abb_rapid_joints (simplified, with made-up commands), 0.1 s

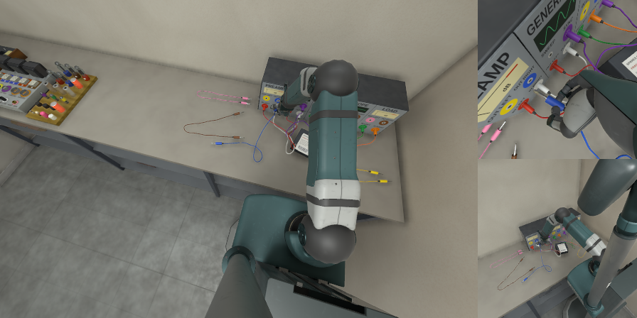R joints -14 58 91 9 107, 674 176 970, 33 67 -67, 19 -74 -65, 2, tips 17 34 105, 19 58 107, 7 45 62. Torso joints 827. Base. Camera -2 189 1756, 40 11 -91, 26 -96 0
MoveAbsJ [-13.5,57.8,90.6,8.7,107.5], v10, fine, tool0;
g_MoveTo 2.0;
Set_thumb [17.2,34.2,105.4];
Set_index [19.1,57.6,107.4];
Set_middle [6.8,44.7,62.4];
Set_torso [827.1];
Set_base [0.0,0.0,0.0];

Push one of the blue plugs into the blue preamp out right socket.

MoveAbsJ [-13.1,61.1,86.4,10.0,108.3], v200, fine, tool0;
g_MoveTo 0.0;
Set_thumb [19.3,47.7,97.8];
Set_index [21.4,43.0,98.5];
Set_middle [6.8,44.8,62.3];
